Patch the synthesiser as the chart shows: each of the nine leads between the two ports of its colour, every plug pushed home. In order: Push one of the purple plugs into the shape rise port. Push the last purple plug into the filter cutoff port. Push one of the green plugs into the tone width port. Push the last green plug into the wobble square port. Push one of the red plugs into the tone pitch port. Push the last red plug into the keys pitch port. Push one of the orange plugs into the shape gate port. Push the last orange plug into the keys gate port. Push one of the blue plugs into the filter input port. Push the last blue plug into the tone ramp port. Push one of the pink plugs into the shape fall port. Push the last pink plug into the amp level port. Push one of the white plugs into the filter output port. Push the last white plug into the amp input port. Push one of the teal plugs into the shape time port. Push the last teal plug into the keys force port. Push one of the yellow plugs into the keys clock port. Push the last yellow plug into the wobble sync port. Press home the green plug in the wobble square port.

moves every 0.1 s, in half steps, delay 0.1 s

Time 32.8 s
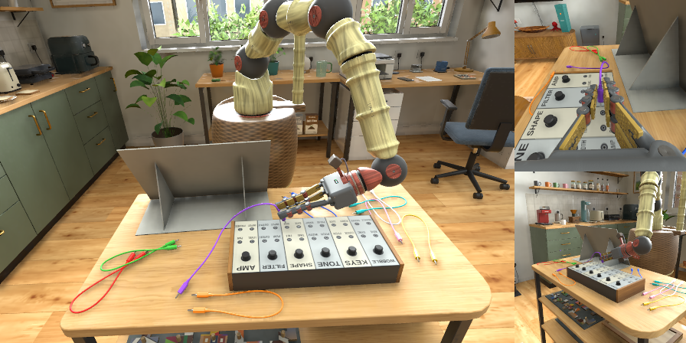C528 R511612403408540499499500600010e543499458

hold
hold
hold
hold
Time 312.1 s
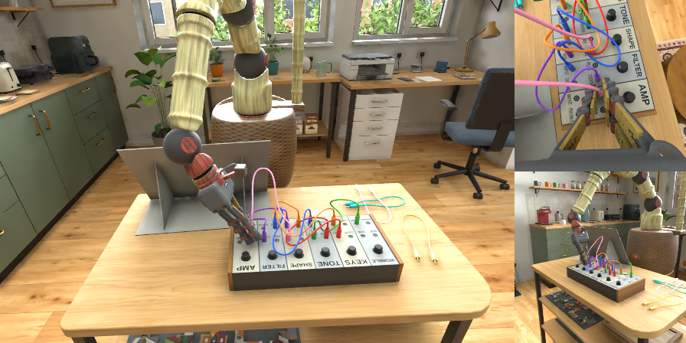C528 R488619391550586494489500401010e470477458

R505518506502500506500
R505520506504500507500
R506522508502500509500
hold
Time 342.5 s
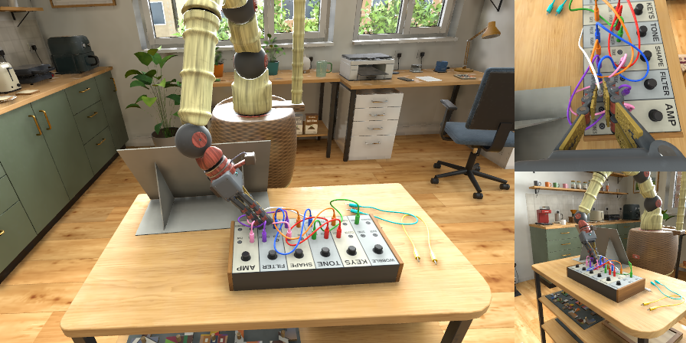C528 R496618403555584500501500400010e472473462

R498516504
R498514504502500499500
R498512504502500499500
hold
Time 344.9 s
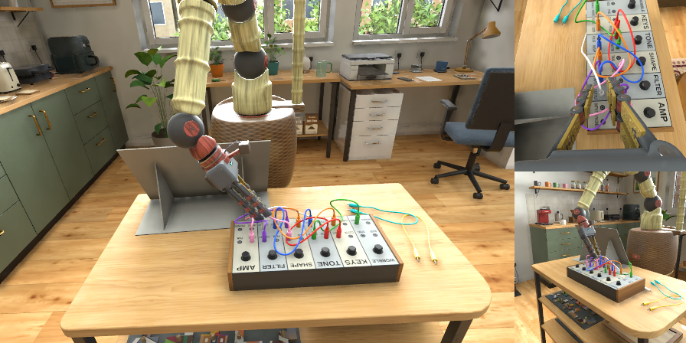C528 R494609404557582501501500400026e471469465

R485414504500490503500
R511404507500472506500
R541406508499454508500
R566412507498440513500
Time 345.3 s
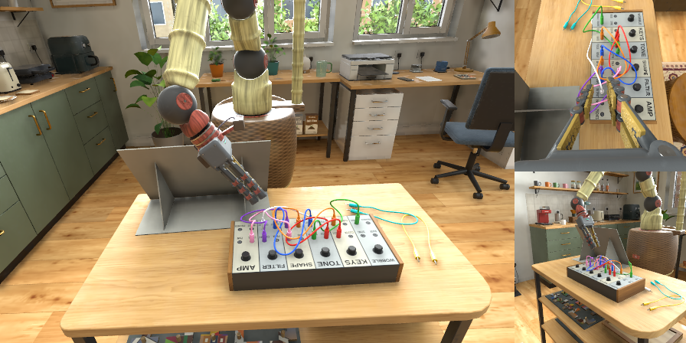C528 R492593404555583505510499400026e473460472

R577418511497432515500
R584428513494424515500
R591440515493418514500
R592456516491416511500
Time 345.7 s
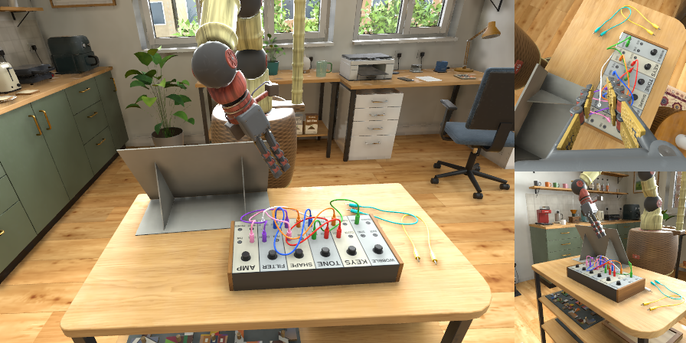C528 R507577406539589525554500416026e486453474

R592466516488416510500
R591478518485416507500
R589486516484416506500
R587496516483416501500
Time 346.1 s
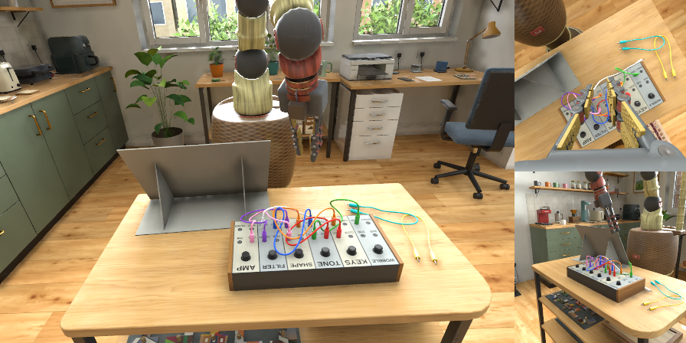C528 R527570409512594533593501463026e503452477

R587502516483416499500
R585512517483418496500
R585522517485418494500
R584538516485418492500
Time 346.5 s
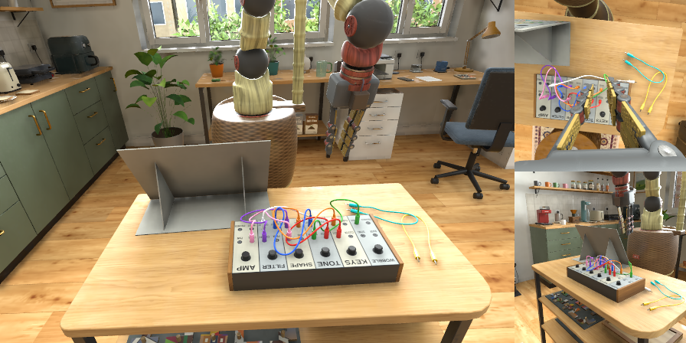C528 R546571412494597522597501523026e516451482

R583552514485420489500
R574568513487426488500
R566578513490432488500
R557588509492440488500
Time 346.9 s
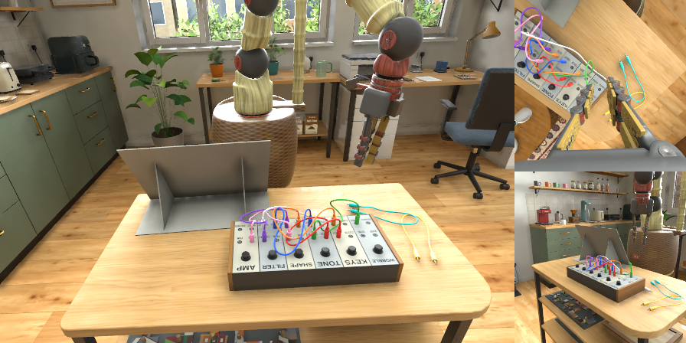C528 R564582415491599508568501573026e526453485

R553592507494446487500
R545590507495454488500
R535584507497462490500
R519566504498478491500
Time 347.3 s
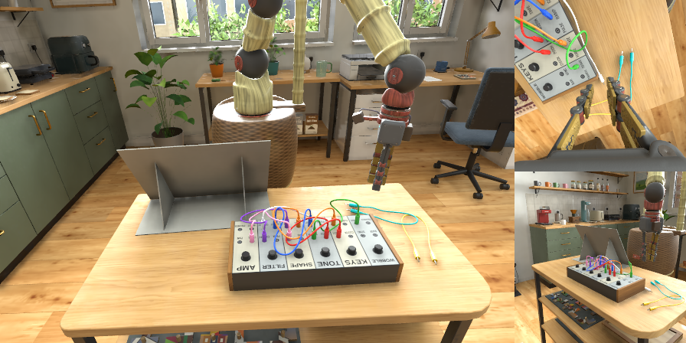C528 R576601416496600501533500594026e534462481

R507546502499492496500
R498520501
R497504503499500498500
R497496503
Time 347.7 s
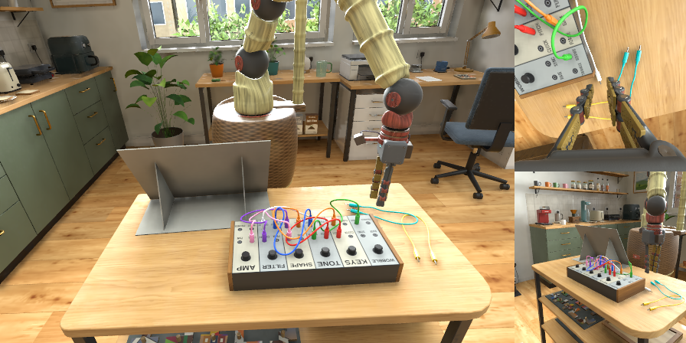C528 R579612416499600500523500597026e538468477

hold
hold
hold
R496496501
hold
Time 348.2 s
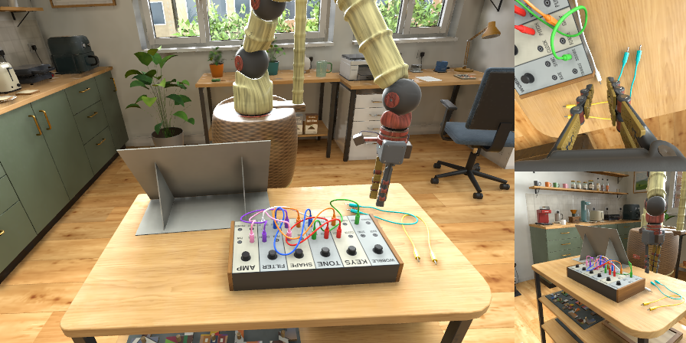C528 R579612417499600500523500597026e537467477

R496496501
hold
hold
hold
R498506501497490500496
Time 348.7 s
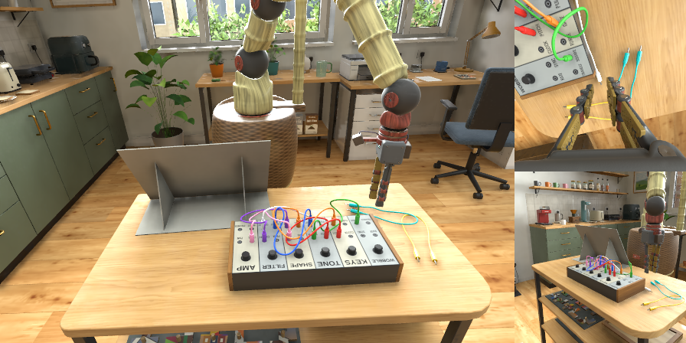C528 R579612416499600500523500597026e537467477

R500518500493478501500
R500534500487466500500
R500544500484462500500
R497550500489470499500
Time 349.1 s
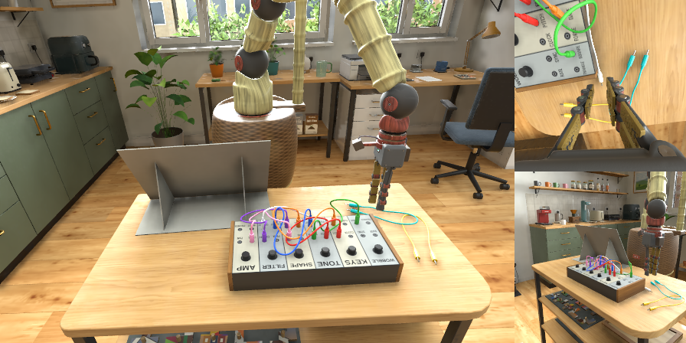C528 R579616416499600495509505599022e538469477

R497552500494484500500
R497552500497494500500
R497548503
R496540508
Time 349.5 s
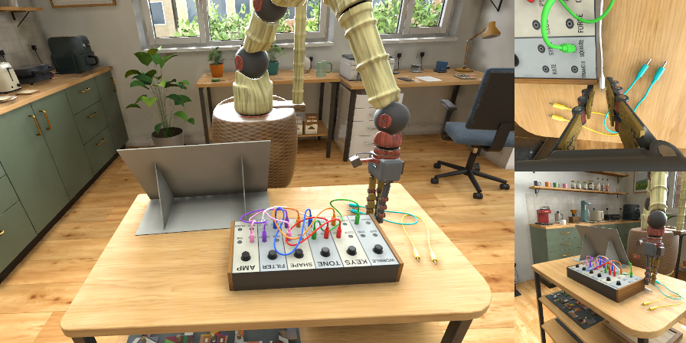C528 R579628415500600490494510599022e541475475

R496532514
R498516525
R497504534
R493498535
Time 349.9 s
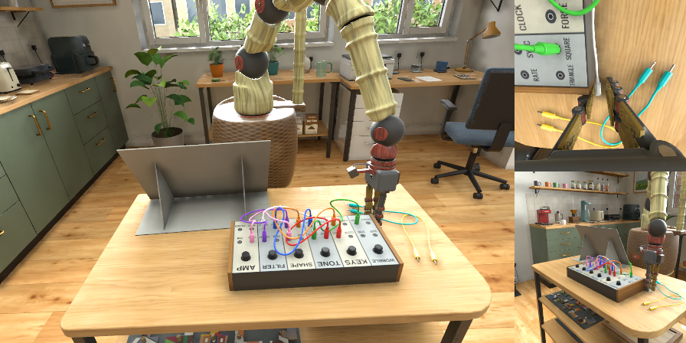C528 R579635417500599490494510599022e543480473

R488498529
R482502513
R479504500
R482506497
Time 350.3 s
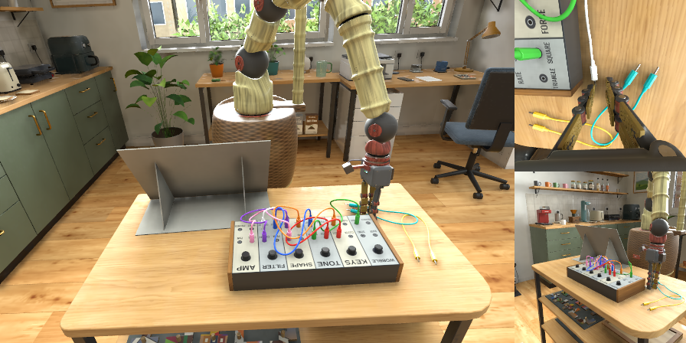C528 R577635423501599489495511599022e543478475

hold
hold
R494502502498498501491
R494498505
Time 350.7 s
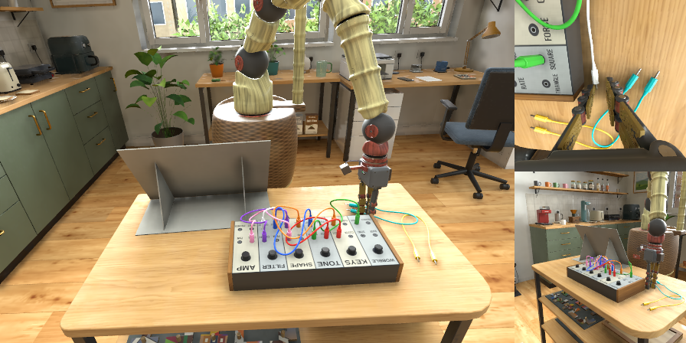C528 R576636422501599490495510599022e542478475

R492498506
R495498510
R496498511
R499498511
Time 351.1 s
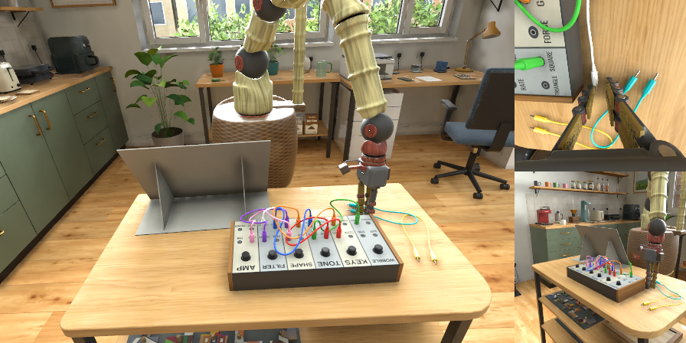C528 R575636423501599489494511599019e542477475

R499496508
R499496508
R498496507
hold
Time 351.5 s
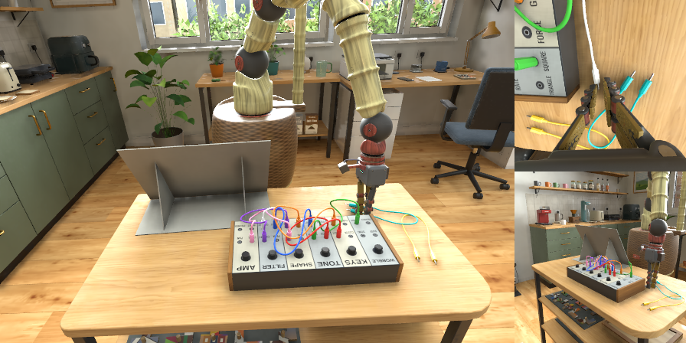C528 R575636425501599489494511599013e542477476

hold
hold
R498496501500500500511
hold
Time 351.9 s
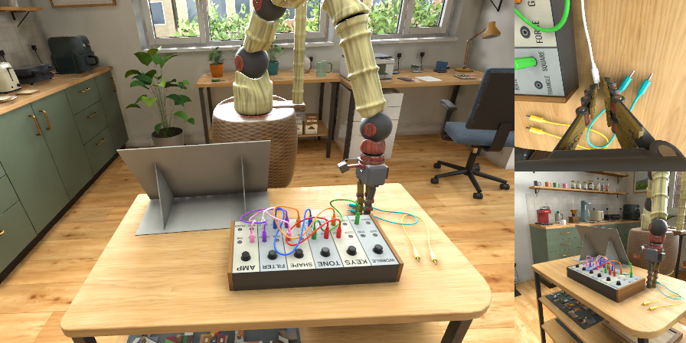C528 R575636425500599489494511599013e542477476

R499496498
hold
R497496497
R499496498
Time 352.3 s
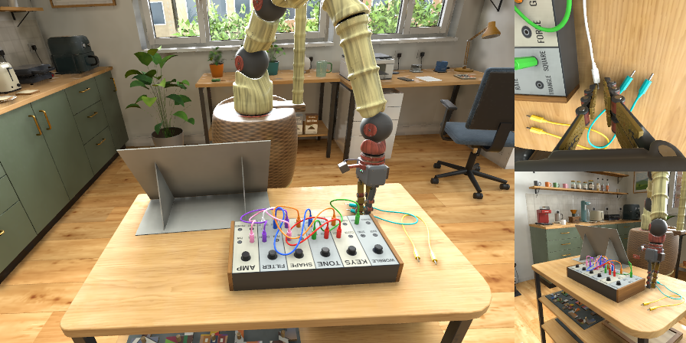C528 R575636425500599489494511599013e542477476

R499496498
hold
R498498501
hold
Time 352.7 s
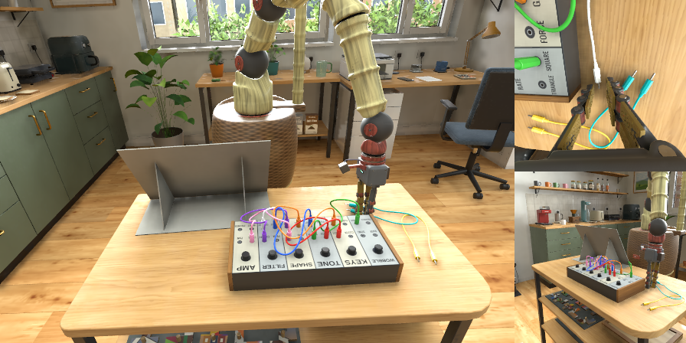C528 R575635424500599489494511599024e542477476

R498496501
R496484501500500500497
R490474501
R472474498499498498500
R453488497497496500500
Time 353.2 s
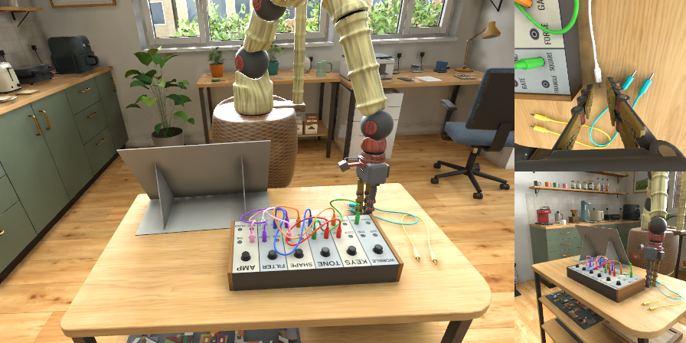C528 R575633424501599489494511599024e541475477

R451500494497496500500
R461510497498496501500
R477518498
R493520501
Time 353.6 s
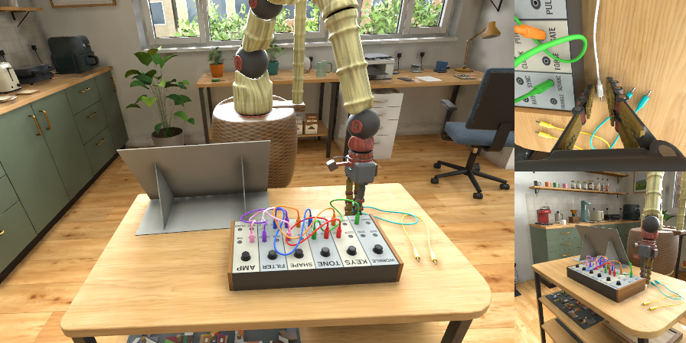C528 R566633423501599488491512599020e536473475

R498512501
hold
hold
R498502501500500500486
